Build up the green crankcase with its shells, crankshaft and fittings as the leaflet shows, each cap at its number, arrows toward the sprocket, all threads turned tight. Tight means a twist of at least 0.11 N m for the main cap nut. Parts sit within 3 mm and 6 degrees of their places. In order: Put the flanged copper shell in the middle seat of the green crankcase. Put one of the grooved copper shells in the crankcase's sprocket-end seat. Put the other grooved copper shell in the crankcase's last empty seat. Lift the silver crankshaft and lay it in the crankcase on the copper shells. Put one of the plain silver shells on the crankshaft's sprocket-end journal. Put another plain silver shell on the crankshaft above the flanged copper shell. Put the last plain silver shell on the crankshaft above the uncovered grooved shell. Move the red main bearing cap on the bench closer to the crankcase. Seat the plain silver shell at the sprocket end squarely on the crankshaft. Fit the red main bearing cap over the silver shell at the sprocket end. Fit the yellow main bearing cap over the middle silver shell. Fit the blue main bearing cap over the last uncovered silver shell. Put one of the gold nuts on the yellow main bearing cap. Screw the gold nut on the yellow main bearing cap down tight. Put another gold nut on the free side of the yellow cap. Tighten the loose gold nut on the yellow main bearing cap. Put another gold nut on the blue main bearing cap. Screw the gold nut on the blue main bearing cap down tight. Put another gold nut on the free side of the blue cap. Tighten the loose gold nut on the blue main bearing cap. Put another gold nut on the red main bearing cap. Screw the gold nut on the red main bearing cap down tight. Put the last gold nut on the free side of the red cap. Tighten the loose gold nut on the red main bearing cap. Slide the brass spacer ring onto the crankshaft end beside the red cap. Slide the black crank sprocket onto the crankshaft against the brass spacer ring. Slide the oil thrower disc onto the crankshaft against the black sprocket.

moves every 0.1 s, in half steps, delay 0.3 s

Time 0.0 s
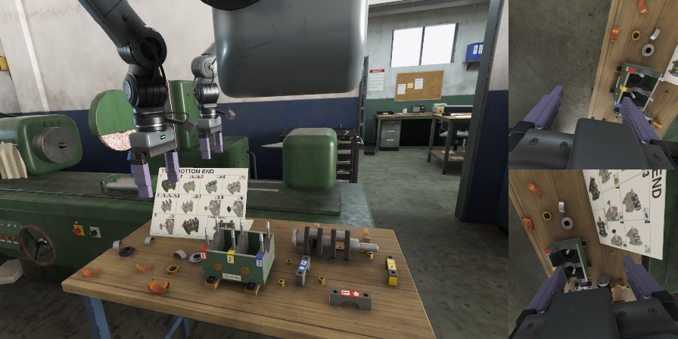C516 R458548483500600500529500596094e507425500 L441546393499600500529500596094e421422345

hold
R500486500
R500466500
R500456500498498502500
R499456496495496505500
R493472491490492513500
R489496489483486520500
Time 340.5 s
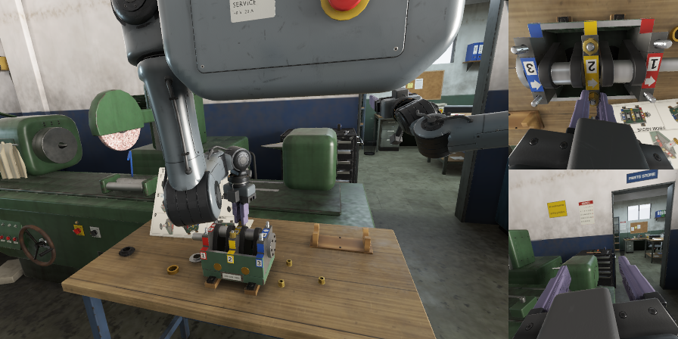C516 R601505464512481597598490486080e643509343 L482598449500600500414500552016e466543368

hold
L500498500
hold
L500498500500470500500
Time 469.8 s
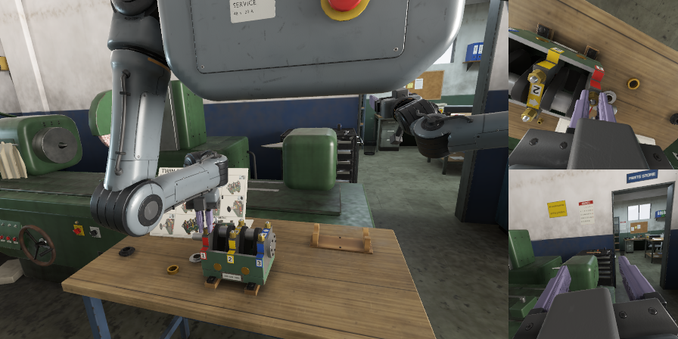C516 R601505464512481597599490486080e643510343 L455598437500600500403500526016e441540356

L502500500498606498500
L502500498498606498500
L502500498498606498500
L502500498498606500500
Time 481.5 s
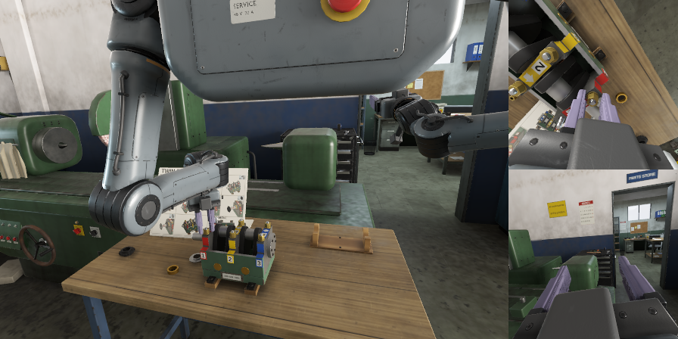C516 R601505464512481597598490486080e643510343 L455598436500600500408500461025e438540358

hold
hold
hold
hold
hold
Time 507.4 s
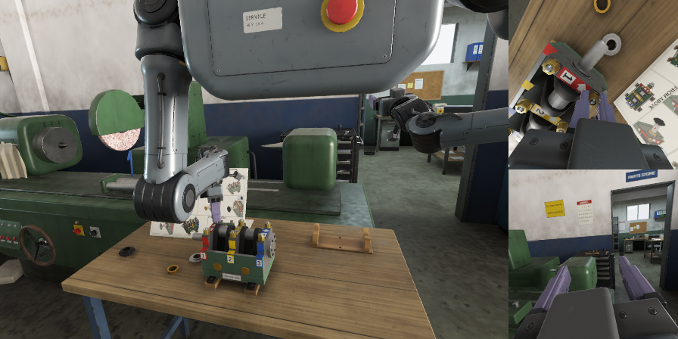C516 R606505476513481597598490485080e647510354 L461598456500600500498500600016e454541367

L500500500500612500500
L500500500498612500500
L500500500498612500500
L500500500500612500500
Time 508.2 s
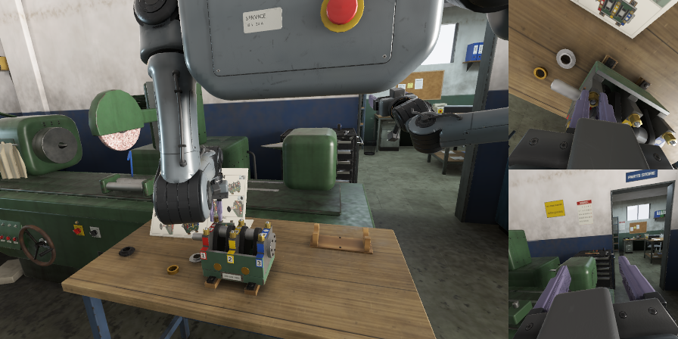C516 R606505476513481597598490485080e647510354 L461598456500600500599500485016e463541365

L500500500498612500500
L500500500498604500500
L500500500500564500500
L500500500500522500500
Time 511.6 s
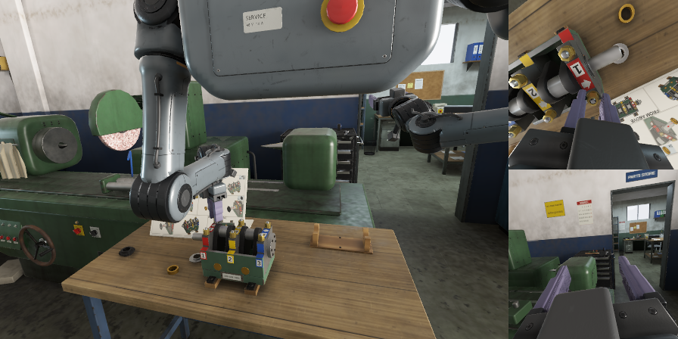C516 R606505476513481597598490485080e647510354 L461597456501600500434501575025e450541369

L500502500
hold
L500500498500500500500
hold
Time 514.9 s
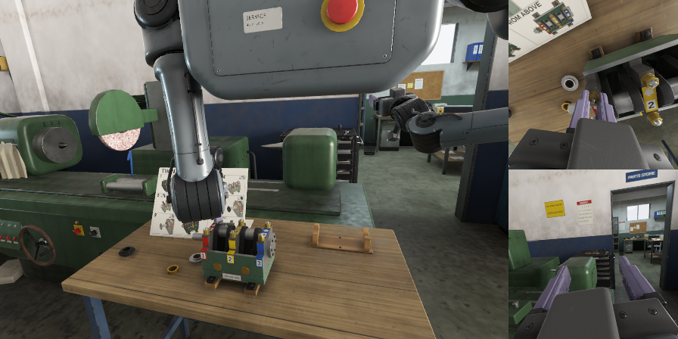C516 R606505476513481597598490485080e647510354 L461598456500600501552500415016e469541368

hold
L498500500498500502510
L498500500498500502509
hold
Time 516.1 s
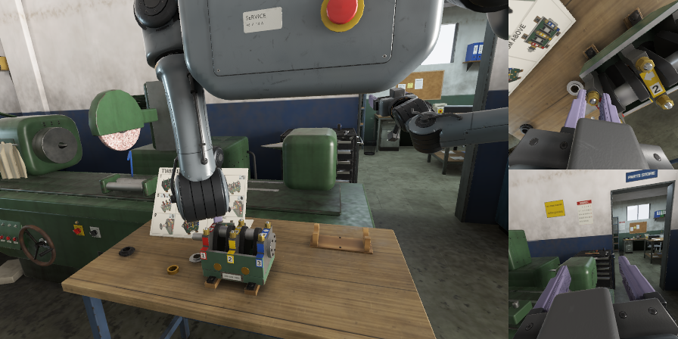C516 R606505476513481597598490485080e647510354 L461598456500600500558500419025e469541368

L498500498500392500500
L500500500500392500500
L500500500500392500500
L500500500502392502500
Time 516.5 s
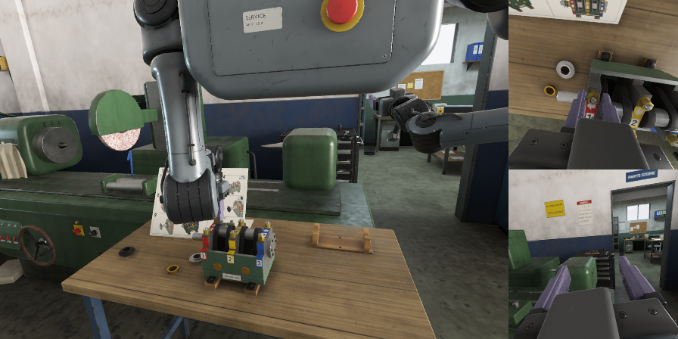C516 R606505476513481597598490485080e647510354 L461597456500600500598500478025e465541366

L500500500502390502500
L500500500502390500500
L500500500500392500500
L500500500500392500500
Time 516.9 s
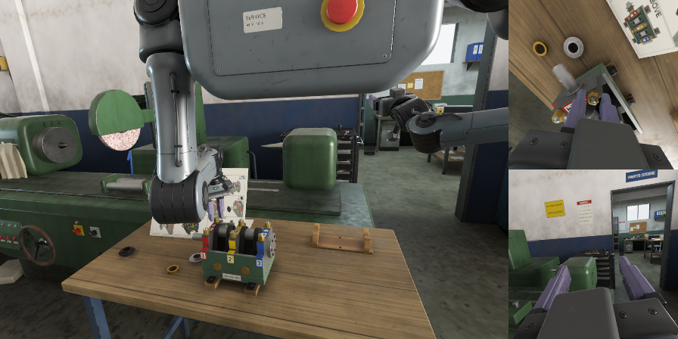C516 R606505476513481597598490485080e647510354 L461597455499600500582501558025e460541365

L500500500502392500500
L500500500502392500500
L500500500500392500500
L500500502500392500500
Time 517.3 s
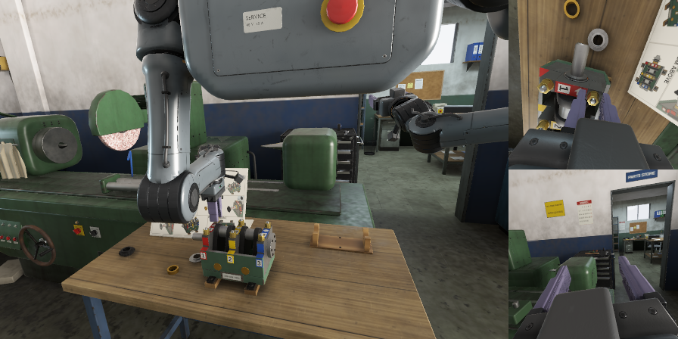C516 R606505476513481597598490485080e647510354 L461597456500600500511500599025e455541366

L500500502502392502500
L500502500502392502500
L500504498500392500500
L500504500500418500500
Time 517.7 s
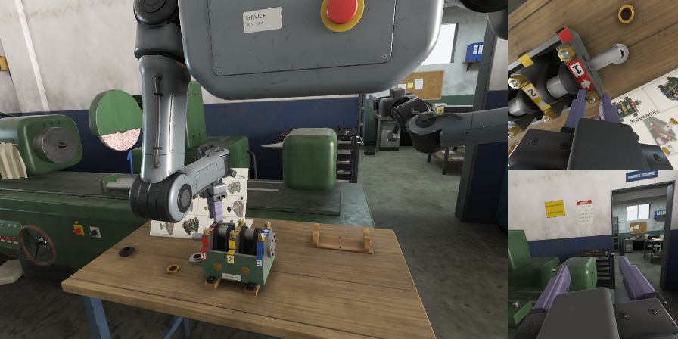C516 R606505476513481597598490485080e647510354 L461597456500600500426500567025e449541370

L500500502500462500500
L500500500
L500500498500500500500
hold
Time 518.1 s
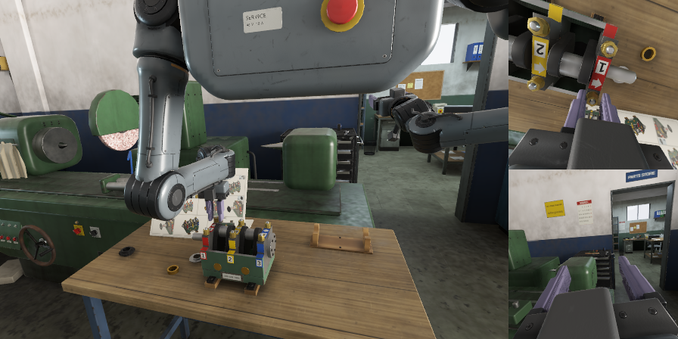C516 R606505476513481597598490485080e647510354 L461598456500600500401500516025e446541373

L500500500500500500475
hold
hold
hold
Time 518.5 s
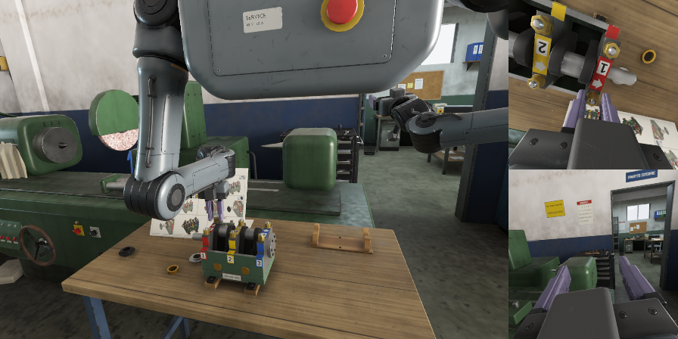C516 R606505476513481597598490485080e647510354 L461598455500600500401500515025e446541374

hold
hold
L498500500500526500500
L498500500500570500500
L498500500498600500500
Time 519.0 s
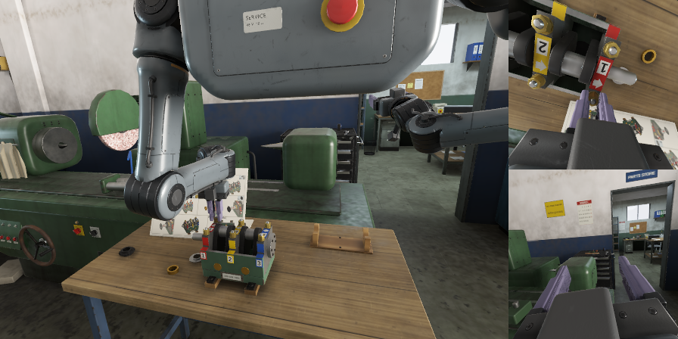C516 R606505476513481597598490485080e647510354 L461598456500600500401500515016e446541374

L498500500498610500500
L500500500500612500500
L500500500500612500500
L500500500498612500500
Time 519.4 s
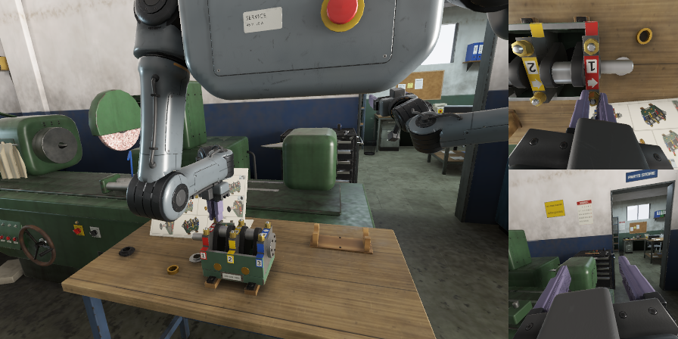C516 R606505476513481597598490485080e647510354 L461598456500600500418500557016e448541371

L500500500498612500500
L500500498498610500500
L500500498498610500500
L500500498498610500500
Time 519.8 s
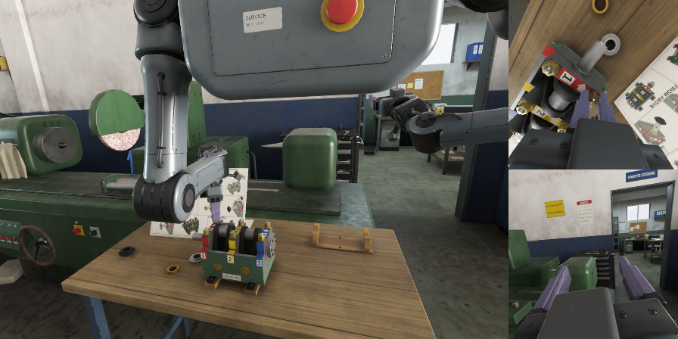C516 R606505476513481597598490485080e647510354 L461598456500600500489500599016e453541367

L500500498498610500500
L500500498496610499500
L498500498496610501500
L498500498498610502500
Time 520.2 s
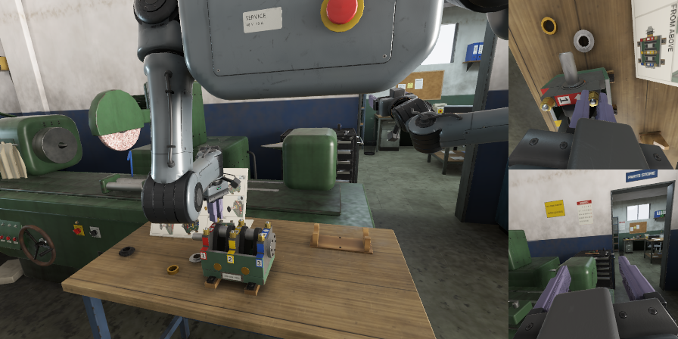C516 R606505476513481597598490485080e647510354 L461598456500600501568500573016e458541365

L498500498498610500500
L498500498498610500500e527502512
L498500498498610500500
L498500498498610500500
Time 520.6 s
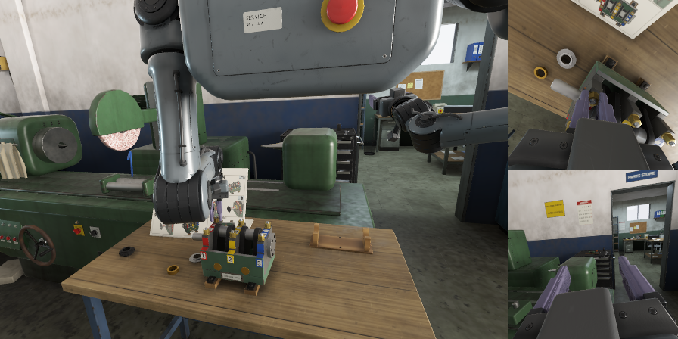C516 R606505476513481597598490485080e647510354 L461598456500600500599500487016e464541365

L498500498498610502500
L498500498498584502500
L498500498498540500500
hold
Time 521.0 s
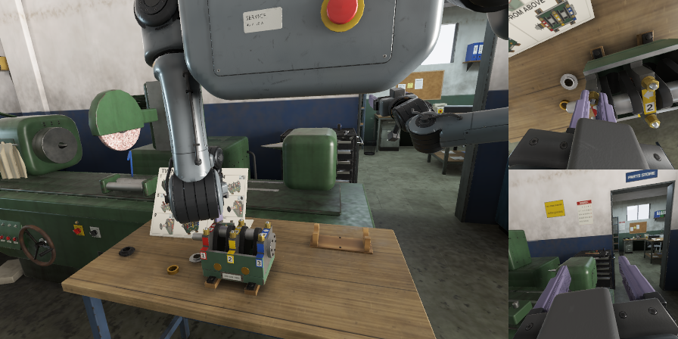C516 R606505476513481597598490485080e647510354 L461598456500600501564500423016e468541367

hold
L498500498498498500510
L498500498498498500509
hold
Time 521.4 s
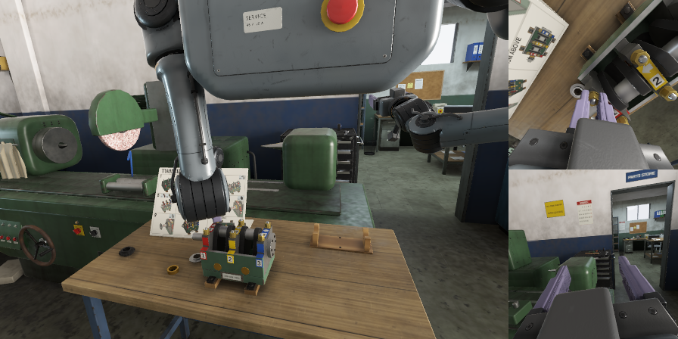C516 R606505476513481597598490485080e647510354 L461598456500600500529500404016e470541369

hold
hold
hold
L502498502500492500500
L500496502502454502500
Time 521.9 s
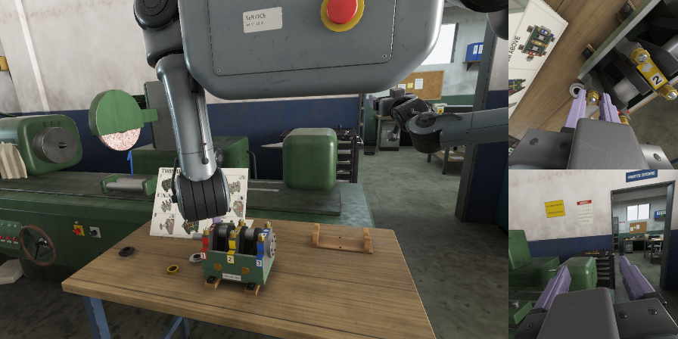C516 R606505476513481597598490485080e647510354 L460598455500600500530500405025e470541369

L500496500502412502500
L498498498500394500500
L500498500500392500500
L502500500502392500500
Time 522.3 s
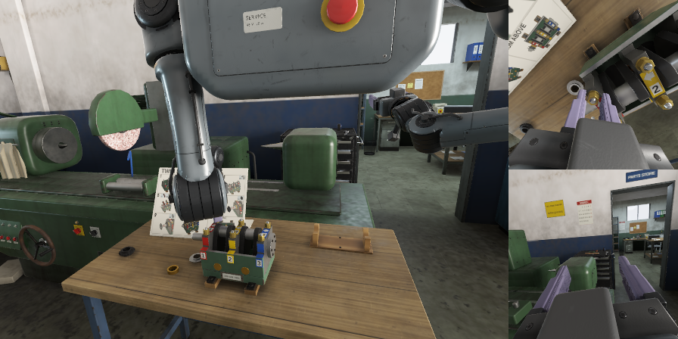C516 R606505476513481597598490485080e647510354 L460598455499600500561500420025e467541367

L500500500502390500500
L500500500502392500500
L500500500502392500500
L500500500500392500500
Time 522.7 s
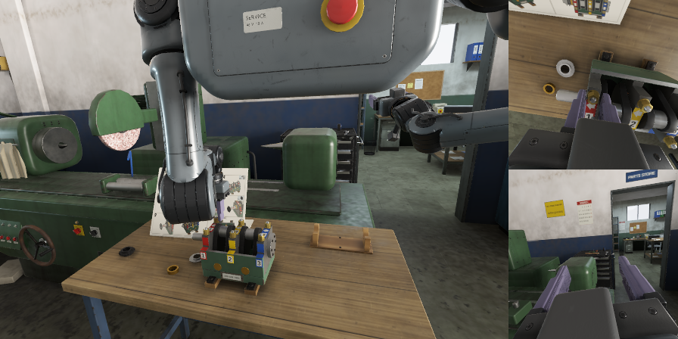C516 R606505476513481597598490485080e647510354 L461597455500600500598500482025e464541366

L500500500500392500500
L500500502502392500500
L500500500502392502500
L500500500500392500500
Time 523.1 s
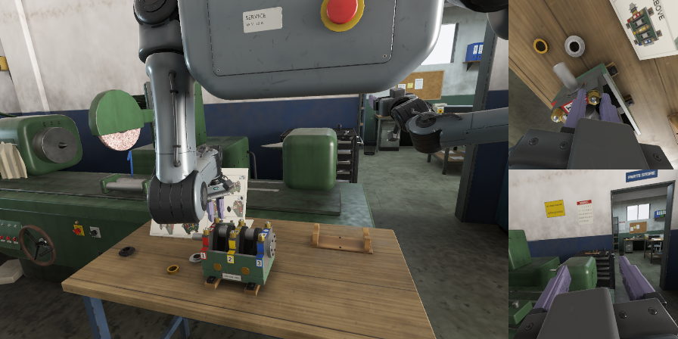C516 R606505476513481597598490485080e647510354 L461597455500600500572500569025e458541365

L498500500500392500500e487502506
L502500500502392500500
L500500500502392500500
L500500500500392500500
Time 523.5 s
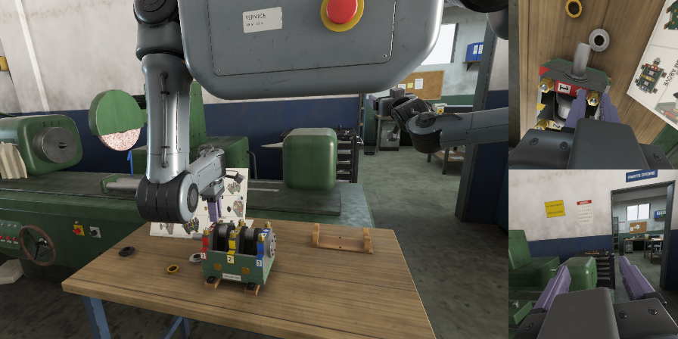C516 R606505476513481597598490485080e647510354 L460597455500600500508500600025e454541366

L500500500500392500500
L500502500500392502500
L500504500500400502500
L498502502502438500500
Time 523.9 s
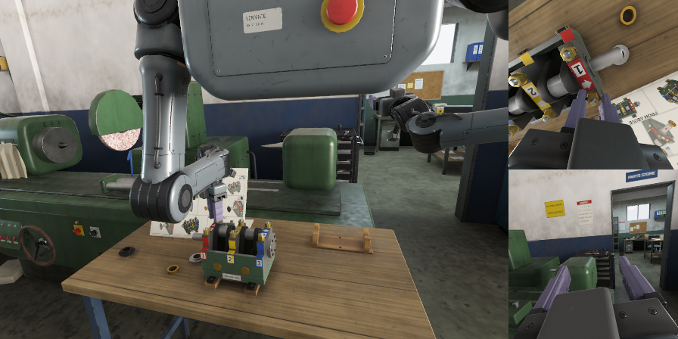C516 R606505476513481597598490485080e647510354 L461597455500600500431500572025e451541368

L500500500500480500500
hold
hold
L500500500500500500475
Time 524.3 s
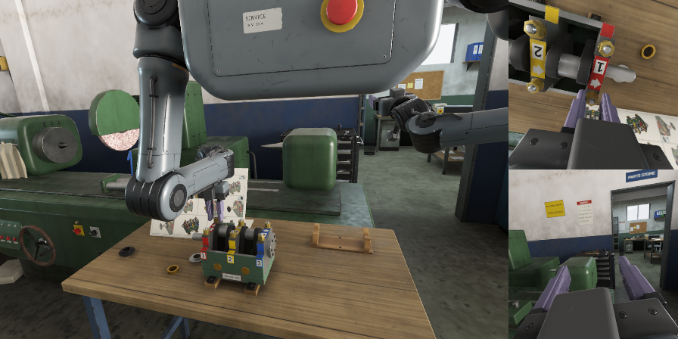C516 R606505476513481597598490485080e647510354 L461598455500600500402500522025e447541372

hold
hold
hold
hold
hold
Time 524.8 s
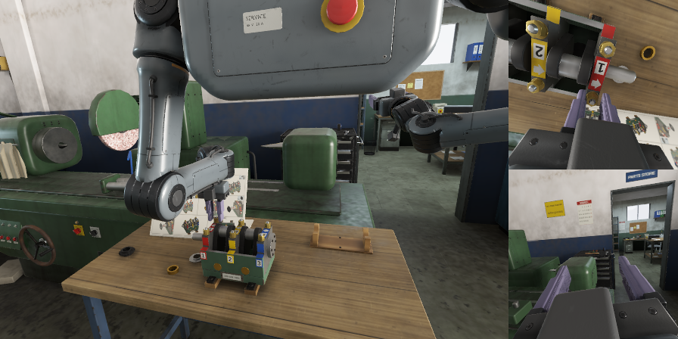C516 R606505476513481597598490485080e647510354 L461598455500600500402500522024e446541373

L498500500500508500500
L498500500500546500500
L498500500500586500500
L500500500500602500500
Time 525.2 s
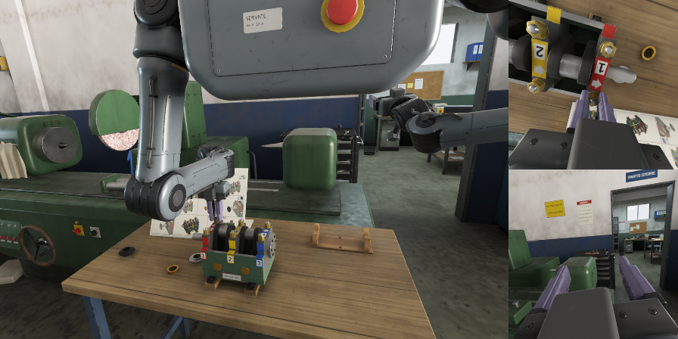C516 R606505476513481597598490485080e647510354 L461598455500600500402500522016e446541373

L500500500498606500500
L500500500498606500500
L500500500498606500500
L500500500498606500500
